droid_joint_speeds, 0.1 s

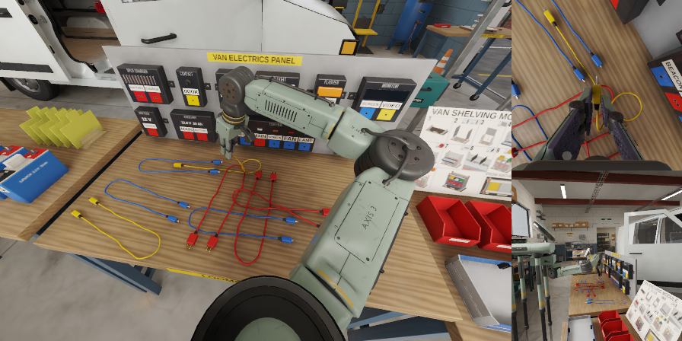R joints 39 100 -78 106 101 -83 11, 716 176 114, 14 22 -96, 84 -54 0, 13. Torso joints 600. Base. Head 8 46. Camera 236 11 531, 69 10 -72, 15 -99 0

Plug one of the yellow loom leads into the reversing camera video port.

[0.64, -0.03, 0.07, 0.22, -0.06, 0.00, 0.30, 1.00, 0.006, 0.000, 0.000, 0.00, 0.00, 0.00]
